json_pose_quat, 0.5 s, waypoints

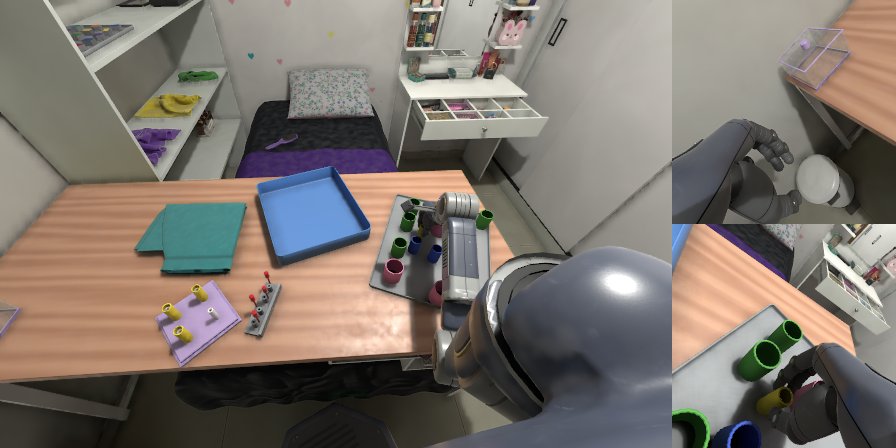R 449 -506 50, 0 0 -100, 82 -58 0, 16, tips 15 33 124, 24 65 125, 6 63 125, -10 40 64, -21 39 58. L 342 494 166, 0 0 -100, -61 -80 0, 29, tips 14 -25 124, 24 -69 125, 6 -69 125, -10 -40 66, -21 -39 60. Base. Head -26 49. Camera 102 -34 665, 59 -29 -75, -44 -90 0
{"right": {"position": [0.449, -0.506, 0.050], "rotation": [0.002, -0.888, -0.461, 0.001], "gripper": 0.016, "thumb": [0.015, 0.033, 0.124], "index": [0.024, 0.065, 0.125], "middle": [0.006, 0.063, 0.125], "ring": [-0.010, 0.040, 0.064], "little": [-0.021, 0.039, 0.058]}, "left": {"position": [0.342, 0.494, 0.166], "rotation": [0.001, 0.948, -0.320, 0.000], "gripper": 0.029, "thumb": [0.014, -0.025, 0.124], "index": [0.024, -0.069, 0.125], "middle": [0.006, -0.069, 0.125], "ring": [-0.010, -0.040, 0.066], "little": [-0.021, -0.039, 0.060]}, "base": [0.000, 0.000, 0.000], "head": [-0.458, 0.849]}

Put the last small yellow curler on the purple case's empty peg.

{"right": {"position": [0.448, -0.506, 0.060], "gripper": 0.000, "thumb": [0.016, 0.040, 0.122], "index": [0.023, 0.058, 0.124], "middle": [0.006, 0.059, 0.124], "ring": [-0.010, 0.040, 0.059], "little": [-0.021, 0.040, 0.054]}}
